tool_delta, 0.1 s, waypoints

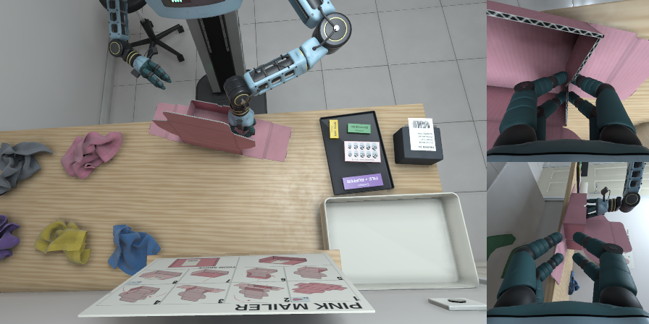R -392 947 602, 78 17 -60, 14 -98 -10, 14, tips 18 -15 131, 19 15 131, -19 15 131, -19 -15 131. L -82 944 378, -1 98 -18, 100 0 -7, 0, tips 17 5 129, 19 -7 126, -19 -7 131, -19 5 129. Base. Camera 1793, -8 96 27, 100 9 0

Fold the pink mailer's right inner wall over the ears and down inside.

R499496502500501500503t500494500i500506500m500506500r500493500 L502502509500501500500t502473481i500532475m501542461r501461465 B500500500
